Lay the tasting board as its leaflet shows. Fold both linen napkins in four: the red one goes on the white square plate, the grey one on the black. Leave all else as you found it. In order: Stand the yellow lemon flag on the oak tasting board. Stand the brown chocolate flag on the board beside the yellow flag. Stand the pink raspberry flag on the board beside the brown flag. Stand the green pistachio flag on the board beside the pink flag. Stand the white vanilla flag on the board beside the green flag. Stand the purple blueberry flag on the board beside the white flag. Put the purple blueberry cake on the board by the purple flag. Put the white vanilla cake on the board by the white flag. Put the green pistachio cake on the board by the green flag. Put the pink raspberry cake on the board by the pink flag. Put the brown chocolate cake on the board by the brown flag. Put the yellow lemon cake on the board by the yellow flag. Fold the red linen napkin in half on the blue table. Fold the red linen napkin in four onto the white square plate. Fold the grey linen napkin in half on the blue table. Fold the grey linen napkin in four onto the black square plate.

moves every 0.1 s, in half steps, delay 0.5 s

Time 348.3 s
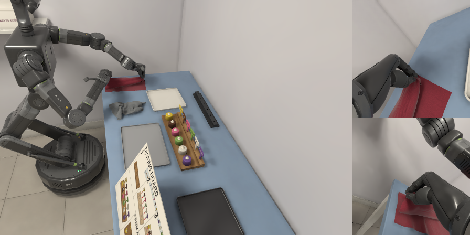C541 R389722594492588547486452587000t517543624i524549625m506547625r490543556l478542551e376714480 L452723616509598518456520413000t514459625i524453625m506449626r489457556l478458551e373669633

R489508541 L488508542493500502500
R491508533 L491508535495500503500
R492508521 L494514521
R495508509 L497520510
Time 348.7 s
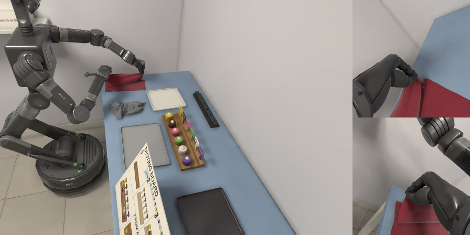C541 R386722605492588547486452587000t517543624i524549625m506547625r490543556l478542551e378715490 L449722627506599512455514412000t514458625i525453625m506449626r489457556l478458551e370667643

R499510498 L498522499
R500508494 L500522494
R502508486 L502522486
R501506480 L503522480
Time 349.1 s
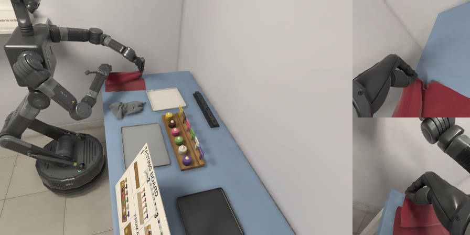C541 R384724613492588547486452587000t517543624i524549625m506547625r490543556l478542551e377716498 L447724636504600507455508411000t514458625i525453625m506449626r489457556l478458551e366668650

R502504476 L505518474
R502500476 L502514476
R501500482 L500508484
L500502494
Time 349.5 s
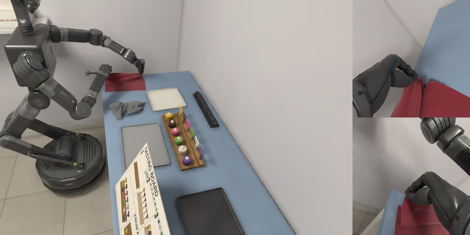C541 R384726614492588547486452587000t517543624i524549625m506547625r490543556l478542551e376717499 L447729636504600507455508411000t514458625i525453625m506449626r489457556l478458551e365670649

R498498499
hold
Lt506464481m498518489
Lt504476488i496506496m499510492r500501502l500500501
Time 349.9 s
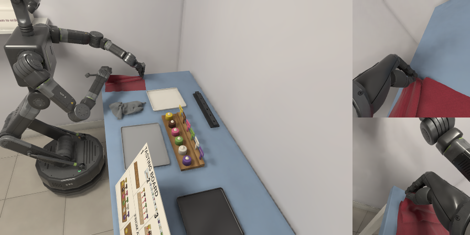C541 R385727610492588547486452587000t517543624i524549625m506547625r490543556l478542551e376717495 L448733632504600507455508411000t514458625i525453625m506449626r489457556l478458551e367673645

Lt502499497i499492500m500494497r501502507l500501503
Lt501516500i500482501m500484499r500502506l501503506
Lt502520501i501480500m501483500l501502506
Lt501518501i500484500m501486501r500500502
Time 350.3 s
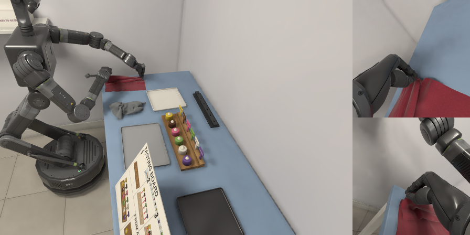C541 R385727609492588547486452587000t517543624i524549625m506547625r490543556l478542551e376717494 L448734631504600507455508411000t514458625i525453625m506449626r489457556l478458551e367673645

Lt500507501i500494500m500496501r500500502
Lt500501500r500500502l500500502
L498496499i500501500m500502500r500500502
L498490499t500499500r500500502
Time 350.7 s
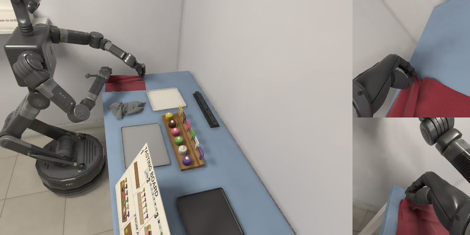C541 R385727609492588547486452587000t517543624i524549625m506547625r490543556l478542551e376717494 L448734631504600507455508411003t514461623i524444625m506441624r490459561l478460555e367673645

L498482501
L498476501e503484505
L497476503
L496482507498506501500
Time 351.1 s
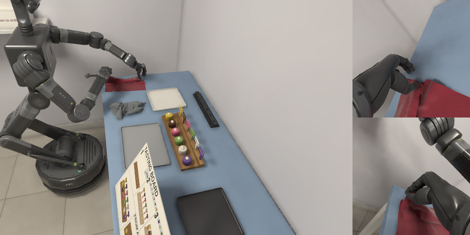C541 R385727609492588547486452587000t517543624i524549625m506547625r490543556l478542551e376717494 L448734632504600507455508411032t515477625i524430625m506430626r490460564l478461559e367673645

L494486515495514503500
L491488518495516503500
L491488518495516503500
L494492509498510501500
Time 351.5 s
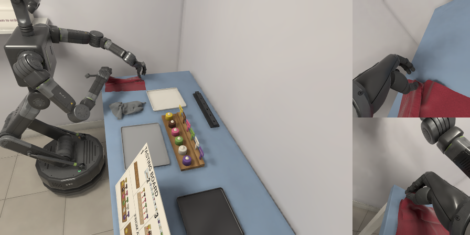C541 R385727609492588547486452587000t517543624i524549625m506547625r490543556l478542551e376717494 L448730632504600507455508411031t515476625i524430625m506431625r490460566l478461560e367671646

hold
hold
hold
L494502500500504500500t500498500
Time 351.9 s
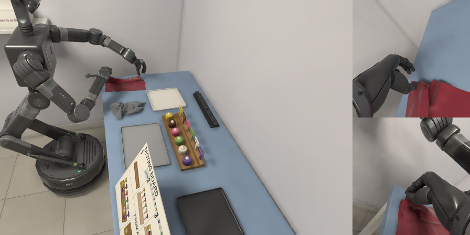C541 R385727609492588547486452587000t517543624i524549625m506547625r490543556l478542551e376717494 L447728635503600504448505415031t515476625i524430625m506431625r490460566l478461560e365669651

L489508503500508500500t501490498i499504500m500505499r500500499l501500499
L484512506500512500500t500497500i500502500m500502500r500500501l501500500
L482514505500514500500t500493498i500503499m500503499r500501500
L484514506500514500500t501484495i499508498m500508497r500500498l500500498
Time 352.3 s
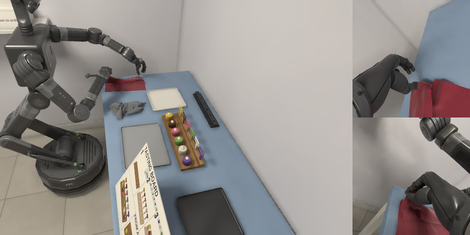C541 R385727609492588547486452587000t517543624i524549625m506547625r490543556l478542551e376717494 L447727636502600503445504417031t515476625i524430625m506431625r490460566l478461560e363669653

L486512505500512500500t500503500i500500501m500500501r501500500l499500500
L491510502i500498501r500500501l500500501
L494510500t499511503m500496502
L497510497
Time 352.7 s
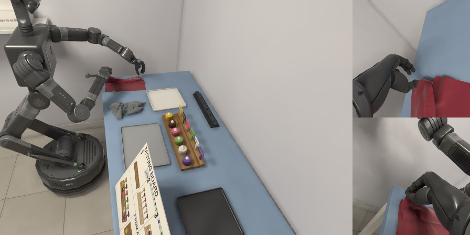C541 R385727609492588547486452587000t517543624i524549625m506547625r490543556l478542551e376717494 L445729637502600503440504420022t515471624i524433625m506433625r490460566l479461560e361670655

L499510498
L499510498
L499508498
hold
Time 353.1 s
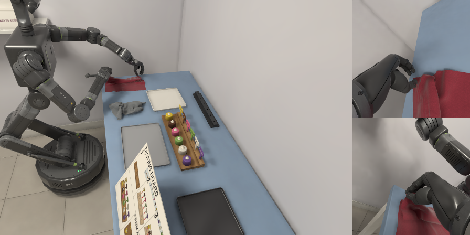C541 R385727610492588547486452587000t517543624i524549625m506547625r490543556l478542551e376717494 L442732638503600503434504425021t515471623i523434625m506434626r490460566l478461560e358671659

hold
hold
Lt500495500i500504500m500505500
hold
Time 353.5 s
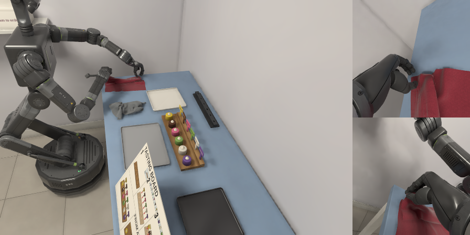C541 R385727609492588547486452587000t517543624i524549625m506547625r490543556l478542551e376717494 L442735637502600503435504425024t515473624i523434625m506434626r490460566l479461560e358672659

Lt501498500i501500500m500501500
Lt501491498i500504499m500504498r500500499l500500499
Lt502482494i499508497m499508496r500500497l500500497
Lt503473489i498514496m499513494l501500497
Lt503474487i498513495m499513494r500500497l501499497
Lt499510505i501497502m501498503r500500502l500500502
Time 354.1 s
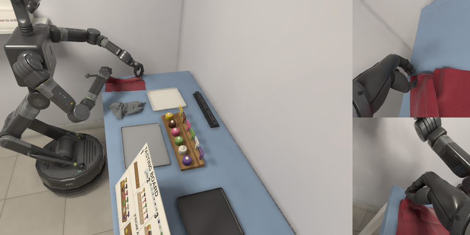C541 R385727609492588547486452587000t517543624i524549625m506547625r490543556l478542551e376717494 L442735637502600503435504424018t515470624i523437625m506438626r490460566l479461560e358673658

Lt499511506i501499502m501497504
Lt499508505m501499503
L498498499t499499502i500503501m500503501
Lt500496500i500504500m500504500
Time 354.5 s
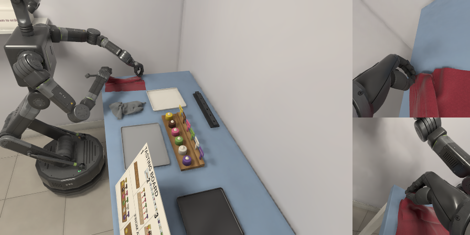C541 R385727610492588547486452587000t517543624i524549625m506547625r490543556l478542551e376717494 L442736637502600503435504424000t516453619i523444623m506446622r490460564l479461558e358673658

Lt500495500i500505500m500505500
Lt500495500i500506500m500505500
Li500505500m500505500
Lt500495499i499505499m500503499
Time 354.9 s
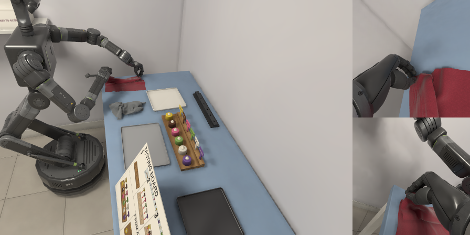C541 R385727609492588547486452587000t517543624i524549625m506547625r490543556l478542551e376717494 L442735637503600503435504424001t515460624i524443625m506445625r490460566l478461559e358673658

Lt501481493i497510496m499510495r500500499l500500499
L499496498t503468485i495515493m497515491r500500497l501500497
L501488496t504461480i493518491m496518489
L501478496i494519491r500500497l501499497e503484503
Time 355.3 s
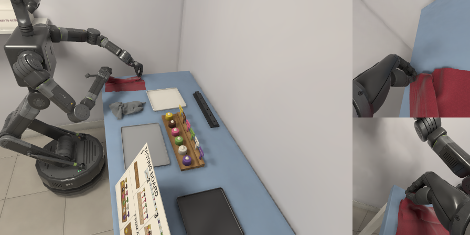C541 R385727609492588547486452587000t517543624i524549625m506547625r490543556l478542551e376717494 L442735637503600503435504424000t515457625i524447626m507449626r490460566l478461559e358673659

L502472494t504462480r500500497l501499498
L501472496i493518491r500500497l500500498
L502474494r500500497l500500498
L499482496t499503500i499499500m500496501r500498499l500500499
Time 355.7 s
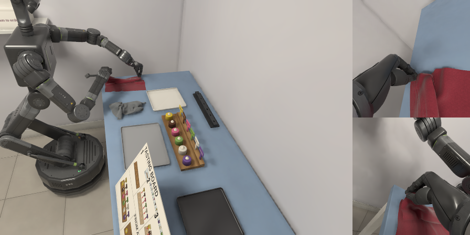C541 R385727609492588547486452587000t517543624i524549625m506547625r490543556l478542551e376717494 L442735637502600503435504424000t516456625i523450626m508452626r490460564l479461558e358673659

L499490498r500499502l500500502
Lr500500505l500500504
Lt499496498i498503499m500500499
Lt500494497i498504499r500499499l500500499
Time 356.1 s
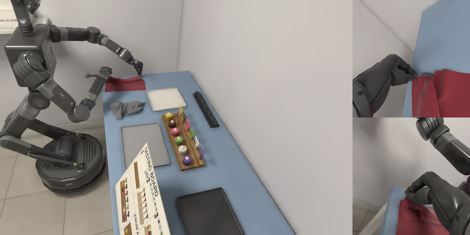C541 R385727609492588547486452587000t517543624i524549625m506547625r490543556l478542551e376717494 L443731637503600503435504424000t516454625i525451625m506454625r490460561l479460555e359670659

Lt500495498i499503499r500500497
Lt500499499i500502499m500499501r500500497
Lr499500500l501500500
Lt500498499m499498501r499500502l501500501
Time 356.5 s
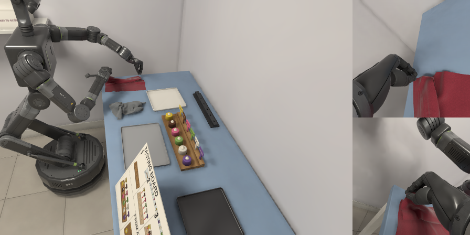C541 R385727609492588547486452587000t517543624i524549625m506547625r490543556l478542551e376717494 L443729637503600503435504424000t516457625i525448626m506451625r490459562l479460556e359669659

Lt500498499l500500502
Li500499500r500500502l500500502
Lt500497499m500499500
Lt501496498m500500499l501500500
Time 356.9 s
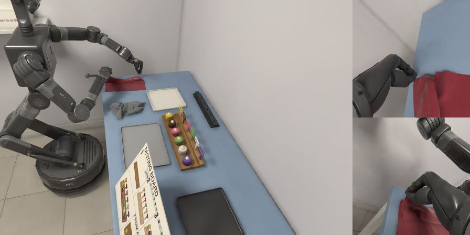C541 R385727609492588547486452587000t517543624i524549625m506547625r490543556l478542551e376717494 L443729637503600503435504424000t516457624i524450626m506451625r491459561l478460555e359669659

Lt501496498m500501499r500500499l501500499
Lt501496498r500500498l500500498
hold
L495498496500494500500t500502500i502493501m500495501r500500501l500500501
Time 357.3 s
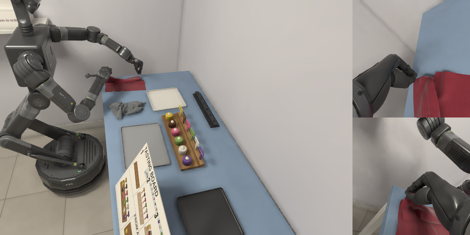C541 R385727609492588547486452587000t517543624i524549625m506547625r490543556l478542551e376717494 L443729637503600503435504424000t515458624i524451625m505450625r490459563l479460557e359669659

L491500495500488500500t500512500i502485501m500487501r500500502
L487502494500484500500t500517501i501482501m501483501r500500502l501501503
L485502494500480500500t500514500i501484499m501487500r500500502
L485502494500478500500i499491499r500500502l500500502
L485502494500478500500r500500502
L485502494500478500500i499500500
L485500494500480500500t500500501
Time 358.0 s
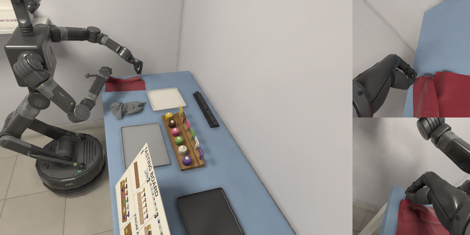C541 R385727610492588547486452587000t517543624i524549625m506547625r490543556l478542551e376717494 L442729636502600503438504422002t515462623i525446627m505445625r490459563l478460557e359669658

L486500496502482501500
L489502495502486501500t500499501
L493506496
L496510499
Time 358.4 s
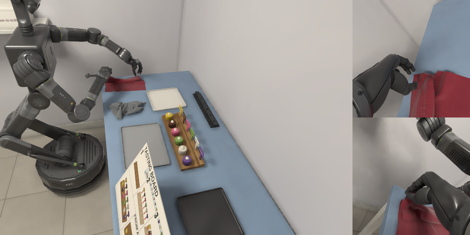C541 R385727609492588547486452587000t517543624i524549625m506547625r490543556l478542551e376717494 L439730635502600503450504414029t515475624i524431626m506432625r490460566l478461560e361671656

L498514499e501502498
L498516499e501502496
L500514500
L498512499
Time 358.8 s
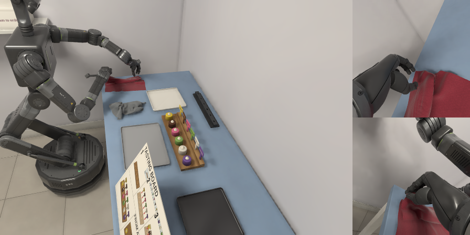C541 R385727609492588547486452587000t517543624i524549625m506547625r490543556l478542551e376717494 L437731635502600504461504408029t515476625i524431626m506432625r490460566l478461560e362672654

L499506498
hold
hold
Lt501500500
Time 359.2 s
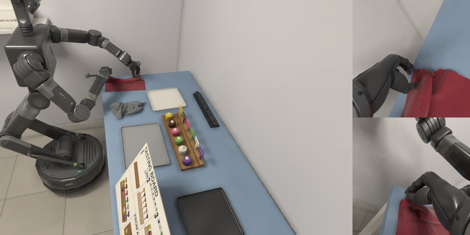C541 R385727609492588547486452587000t517543624i524549625m506547625r490543556l478542551e376717494 L437734635502600504462504408028t515475625i524431626m506432625r490460566l478461560e362673654

Lt501496500i500505500m500503500
Lt501494500i500506500m500505500
Li500507500
Lt500495500i500507500m500505500
Lt500495500i500507500m500505500
Lt500495500i500507500m500505500
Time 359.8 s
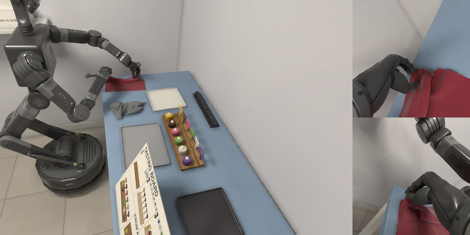C541 R385727609492588547486452587000t517543624i524549625m506547625r490543556l478542551e376717494 L437735635502600504462504407028t514474625i524431626m506432625r490460566l478461560e362674653

Lt500495500i500507500m500505500
Lt500494500i500507499m500505500
Lt500494499i499508498m500505500
Lt501493500m500505500
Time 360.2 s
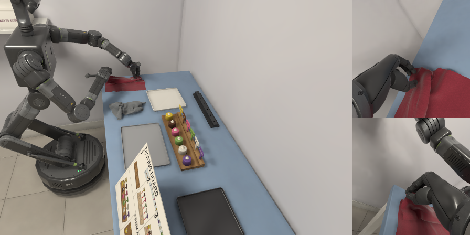C541 R385727609492588547486452587000t517543624i524549625m506547625r490543556l478542551e376717494 L437735634502600504462504408016t515469625i524439626m506437625r490460566l478461560e362674653

Lt501493500m500505500
Lt501493500m500505500
Lt501492499m500505500
Lt502482493i498507497m499508496r500500499l501500499
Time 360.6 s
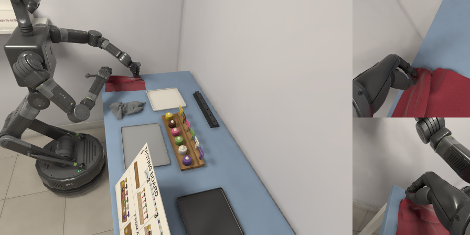C541 R385727609492588547486452587000t517543624i524549625m506547625r490543556l478542551e376717494 L437735634502600504462504408003t514464625i524448626m506444625r490460566l478461560e362674653

Lt504468486i495513494m499514492r500500497l501500497
Lt506460479i493517491m498517488
Lt505463481i493515493m499517489r500500497l501500497
Lr500500497l501500497
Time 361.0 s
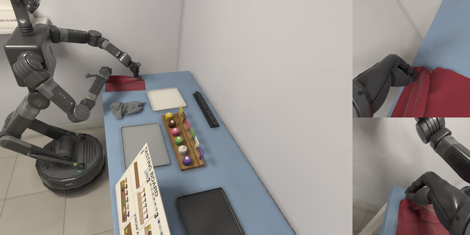C541 R385727609492588547486452587000t517543624i524549625m506547625r490543556l478542551e376717494 L437735634502600504462504408000t514460626i524452625m506449626r490460566l478461560e362674653

Li493516492r500500497
Li493517491r500500497l500500498
Lr500499497l500500498
Ll500499498
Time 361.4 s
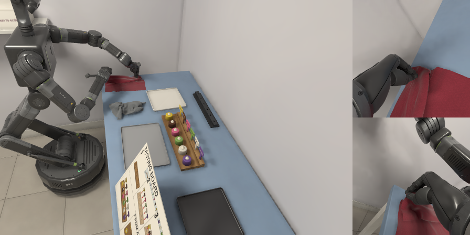C541 R385727609492588547486452587000t517543624i524549625m506547625r490543556l478542551e376717494 L437736635502600504462504408000t515451623i525455624m505453625r490460564l479461557e362674653

Li493515492r500499498l500499498
Lr500499498
Ll500499499
Lr499499499
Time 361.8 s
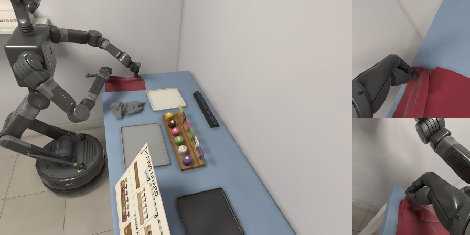C541 R385727609492588547486452587000t517543624i524549625m506547625r490543556l478542551e376717494 L437736635502600504462504408000t515450624i524453625m506453625r490460560l479461554e362674653

Lr499499499l500499499
hold
Lr500499499
hold
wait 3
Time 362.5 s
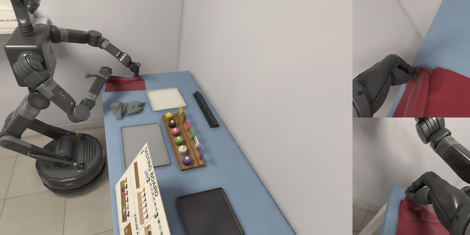C541 R385727609492588547486452587000t517543624i524549625m506547625r490543556l478542551e376717494 L437736635502600504462504408000t516450623i525454624m506452625r490457556l478458551e362674653

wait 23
R497498503 L497498503
R495498509 L497498510
R494498513 L496498515
R496498515 L497498520
R495498517 L497498520
R495498517 L495498517
R494498513 L496498515
R495498509 L496498514
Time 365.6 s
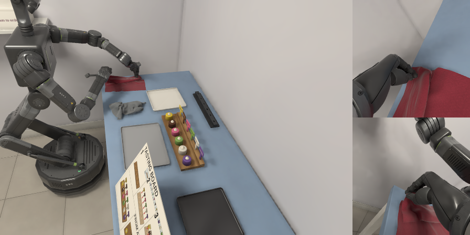C541 R385727611492588547486452587000t517543624i524549625m506547625r490543556l478542551e376717495 L437736636502600504462504408000t516450623i525454624m506452625r490457556l478458551e361674654

R496498505 L498490508
L498484499
L501478498
L501478498498498499500t504470483
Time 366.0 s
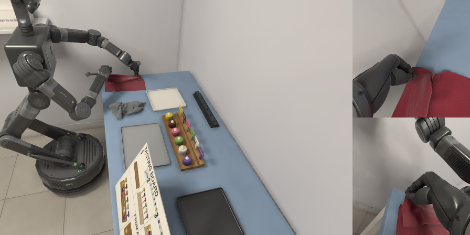C541 R384727614492588547486452587000t517543624i524549625m506547625r490543556l478542551e376717498 L436736640501600504462504408000t516450623i525454624m506452625r490457556l478458551e360674656

L501484502494496500500t502482491i496507497m499506495r500501502l500501501
L500490508487494503500t500508499i499490501m501488500r500502507l501501503
L503494513480492505500t500523501i501477501m501475502r500502506l501502507
L504492516476490506500t499529502i501478501m500479502l500501505
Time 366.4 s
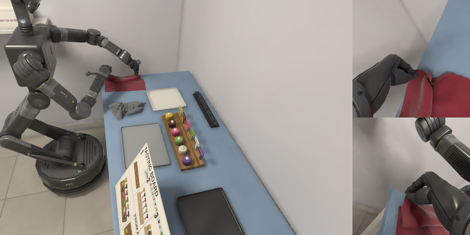C541 R384727616492588547486452587000t517543624i524549625m506547625r490543556l478542551e376717500 L436734641502600504462504408000t516450623i525454624m506452625r490457556l478458551e359673657

L504494516474490505500t499526502i500483500m500485501r500500502e498492508
L504492516474490505500r500500502l500500502
L505492518471488507500t501504500i499498499m501499499r500500502
L505492518469486506500i499500500r500500502
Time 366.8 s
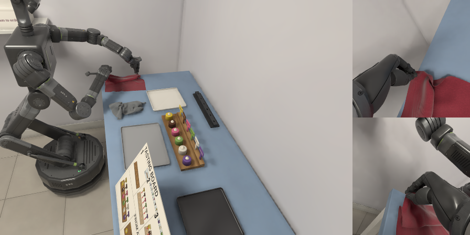C541 R384727616492588547486452587000t517543624i524549625m506547625r490543556l478542551e376717500 L436732642500600497465498406000t515449621i524449625m505447624r490459560l478460553e359672658

L505494518469486508500r500500502l501500501
L503492518469488506500
L503492518469488506500
L503494518471488507500
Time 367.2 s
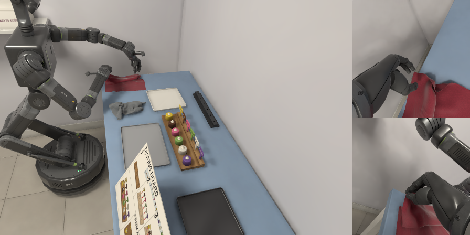C541 R384727616492588547486452587000t517543624i524549625m506547625r490543556l478542551e376718500 L437730645497598479472479406036t514478624i524428625m506427626r490459564l478461558e358671660

L504494516474490505500
L503494513476490504500
L503494511480490505500
L502496509484492504500
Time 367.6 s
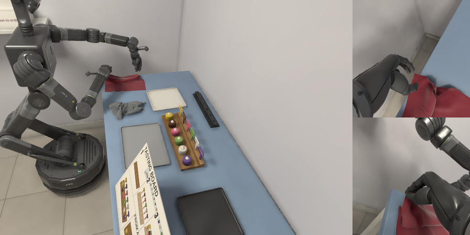C541 R384727616492588547486452587000t517543624i524549625m506547625r490543556l478542551e376717500 L439729648495590457483457412036t515479624i524428625m506428625r490459566l479461559e358671660

L501496502491496502500
hold
hold
hold
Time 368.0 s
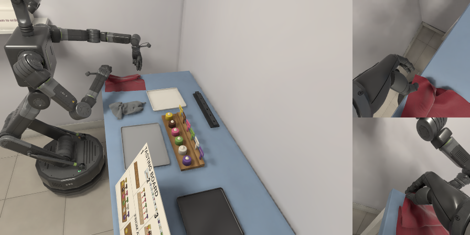C541 R384727616492588547486452587000t517543624i524549625m506547625r490543556l478542551e376717500 L439728652496580440492440420036t515479624i524428625m506428625r490459566l479461559e359671658

hold
L494502498500496500500t500497500i500503500m500502500
L489506495500492500500t500495500i500505500m500504500
L485512494500488500500i500505500m500504500
L486512492500486500500t500496500i500505500m500504500
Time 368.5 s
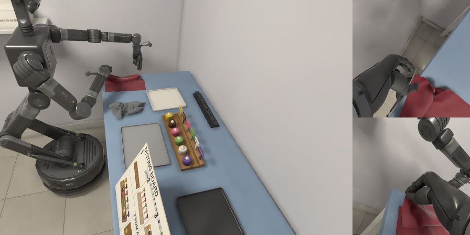C541 R384727616492588547486452587000t517543624i524549625m506547625r490543556l478542551e376717500 L440728652496576435495435424036t515479624i524428625m506428625r490459566l479461559e361670656

L484514491500484500500t500496500i500504500m500504500
L484512491500486500500t500496500i500503500m500504500
L486512492500488500500m500501500
L489510493500490500500t501487496i499507498m500506498r500500498l500500499
L493510494500494500500t500498500i500502500m500501500r500501500l500500501
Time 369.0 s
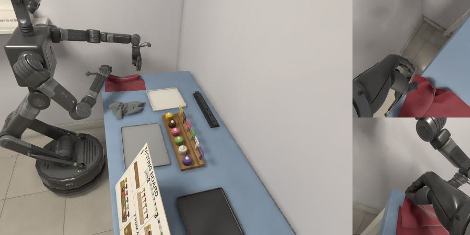C541 R384727616492588547486452587000t517543624i524549625m506547625r490543556l478542551e376717500 L439730652499576435498435424028t515475624i524432625m506431625r490459566l479461559e359672658

L495514495t501490497i499505498m500505498r500500499l500500499
L498516493t499506502i501496501m500498501r500500501l500500501
L500514492
L501506490t499507502i501496501
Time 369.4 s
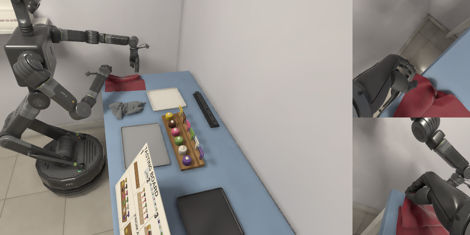C541 R384727616492588547486452587000t517543624i524549625m506547625r490543556l478542551e376717500 L436733651506576436506435424020t515471624i524436625m506436625r490459566l479461559e355675661

L500500485
L500496484
L501498482e505494497
L501498482
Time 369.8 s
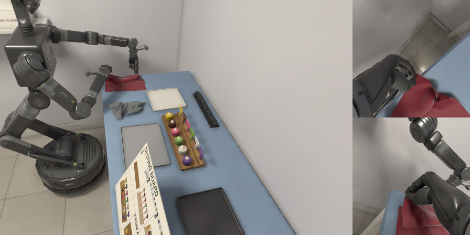C541 R384727616492588547486452587000t517543624i524549625m506547625r490543556l478542551e376717500 L435736650507576436508435424008t516463622i523441624m506439624r490460565l479461559e354677661

L500496485
hold
L499496496
hold
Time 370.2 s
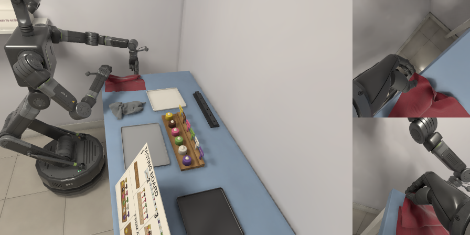C541 R384727616492588547486452587000t517543624i524549625m506547625r490543556l478542551e376717500 L436737648507576436508435424018t515470624i524437625m506437625r490460566l479461560e354678661

hold
L499494498
L501490498
L501486498
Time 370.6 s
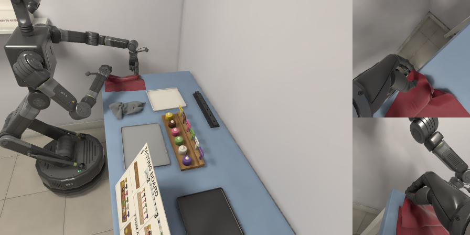C541 R384727616492588547486452587000t517543624i524549625m506547625r490543556l478542551e376717500 L436738645507576436508435424018t515470624i524437625m506437625r490460566l479461560e355677660

L501486498t500497500i500502500m500502500
L499490498t500494500i500504500m500504500
L498492499i500504500m500504500
L500492500t500495500i500505500m500504500
L500492500t500495500i500505500m500504500
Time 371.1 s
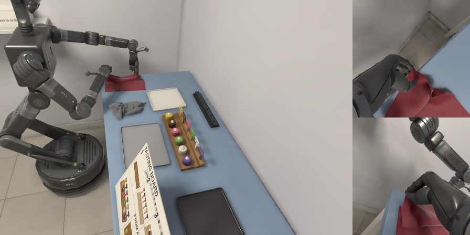C541 R384727616492588547486452587000t517543624i524549625m506547625r490543556l478542551e376717500 L436736645507576436508435424018t515470624i524437625m506437625r490460566l479461560e355677660

Lt500495500i500503500m500504500
Lt500495500i499500500m500505500
L499496498t500494500i500498500m500505500
Lt500494500m500505500
